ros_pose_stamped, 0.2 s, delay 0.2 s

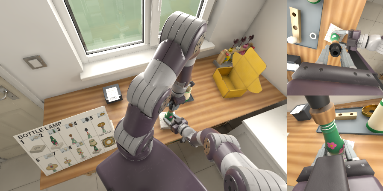R 362 246 71, 15 87 -47, 99 -17 0, 55. L 363 250 224, 0 0 -100, -35 -94 0, 38. Base. Head 50 56. Camera -12 56 897, 36 43 -83, 76 -64 0
right_pose: {position: {x: 0.3618, y: 0.2456, z: 0.0707}, orientation: {x: -0.656, y: -0.553, z: -0.392, w: 0.332}}
right_gripper: {position: 0.0549}
left_pose: {position: {x: 0.3631, y: 0.2501, z: 0.2244}, orientation: {x: 0.984, y: -0.176, z: 0.002, w: 0.001}}
left_gripper: {position: 0.0377}
base: {forward: 0.0000, left: 0.0000, turn_left: 0.000}
head: {pan: 0.871, tilt: 0.976}

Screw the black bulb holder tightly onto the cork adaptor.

right_pose: {position: {x: 0.3617, y: 0.2459, z: 0.0707}, orientation: {x: -0.656, y: -0.552, z: -0.392, w: 0.333}}
right_gripper: {position: 0.0427}
left_pose: {position: {x: 0.3625, y: 0.2498, z: 0.2244}, orientation: {x: 1.000, y: -0.003, z: 0.004, w: -0.001}}
left_gripper: {position: 0.0217}
base: {forward: -0.0001, left: 0.0000, turn_left: 0.000}
